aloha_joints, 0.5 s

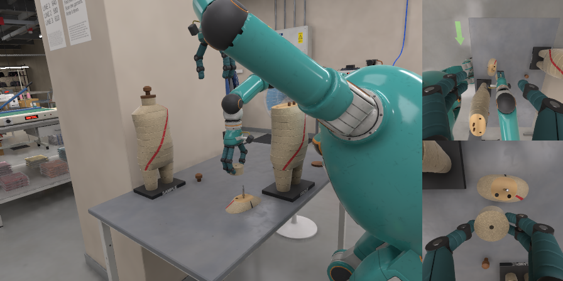R joints 127 33 -92 95 102 -75 8, 449 54 841, 0 -1 -100, 19 98 -1, 46, tips 0 -35 145, 12 28 146, -12 27 146. L joints 154 74 -81 92 -53 115 45, 428 204 1185, 0 0 -100, 97 -25 0, 89, tips 0 54 146, 12 -52 147, -12 -53 147. Torso joints 378. Base. Camera 12 935 1195, 50 -83 -24, -86 -50 -7
[2.684, 1.283, -1.415, 1.600, -0.927, 2.006, 0.786, 0.71, 0.000, 0.054, 0.146, 0.012, -0.052, 0.147, -0.012, -0.053, 0.147, 2.224, 0.571, -1.606, 1.660, 1.782, -1.310, 0.137, 0.36, 0.000, -0.035, 0.145, 0.012, 0.028, 0.146, -0.012, 0.027, 0.146, 0.378, 0.000, 0.000, 0.000]

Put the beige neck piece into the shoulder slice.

[2.681, 1.285, -1.416, 1.603, -0.927, 2.003, 0.785, 0.71, 0.000, 0.055, 0.146, 0.012, -0.053, 0.147, -0.012, -0.053, 0.147, 2.236, 0.496, -1.595, 1.597, 1.790, -1.316, 0.152, 0.25, 0.000, -0.019, 0.141, 0.012, 0.016, 0.143, -0.012, 0.015, 0.143, 0.379, 0.000, 0.000, 0.000]
